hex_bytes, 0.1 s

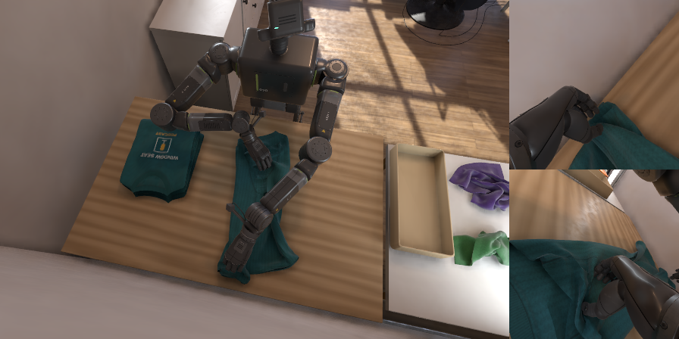R 19 1050 513, 0 100 0, 68 0 -73, 55, tips 15 12 124, 21 82 125, 4 82 125, -13 82 122, -28 84 109. L -92 1002 86, -14 97 -21, 54 26 80, 20, tips 14 -29 125, 21 -64 125, 4 -64 125, -13 -65 121, -28 -66 110. Base. Camera 1070, -1 92 40, 100 1 0

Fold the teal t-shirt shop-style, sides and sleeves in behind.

8038037FF8008008006C58008008008008008008008008008008008008008008007AF8697AC7CD807809CA3800800800800800800800800800800800800800800800800800800
